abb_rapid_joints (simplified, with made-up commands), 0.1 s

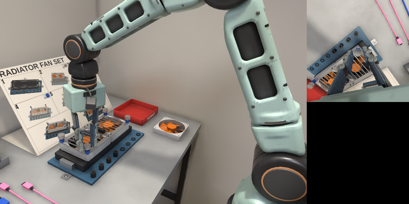R joints -10 24 2 99 -1 57 25, 508 98 106, 0 0 -100, 22 98 0, 30. Torso joints 235. Base. Camera 54 441 505, 51 -75 -42, -80 -59 9
MoveAbsJ [-9.8,23.5,2.3,99.3,-1.4,57.2,25.2], v10, fine, tool0;
g_MoveTo 29.5;
Set_torso [235.2];
Set_base [0.0,0.0,0.0];

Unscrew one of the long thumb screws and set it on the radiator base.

MoveAbsJ [-14.0,23.4,-3.1,99.5,1.5,56.9,50.3], v300, fine, tool0;
